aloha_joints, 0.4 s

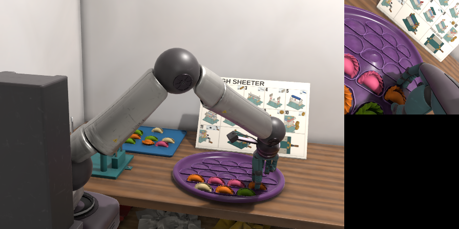R joints 82 46 30 81 19 41 -77, 412 -454 23, 0 0 -100, 100 2 0, 40, tips 15 19 124, 24 74 126, 6 75 126, -10 40 65, -22 40 59. Torso joints 571. Base. Camera -701 -413 547, 94 20 -28, 22 -98 3
[1.436, 0.802, 0.521, 1.419, 0.327, 0.721, -1.344, 0.42, 0.015, 0.019, 0.124, 0.024, 0.074, 0.126, 0.006, 0.075, 0.126, -0.010, 0.040, 0.065, -0.022, 0.040, 0.059, 0.571, 0.000, 0.000, 0.000]

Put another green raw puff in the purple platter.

[1.415, 0.723, 0.523, 1.415, 0.328, 0.781, -1.286, 0.42, 0.014, 0.019, 0.125, 0.024, 0.074, 0.126, 0.006, 0.075, 0.126, -0.010, 0.040, 0.066, -0.021, 0.039, 0.059, 0.571, 0.000, 0.000, 0.000]
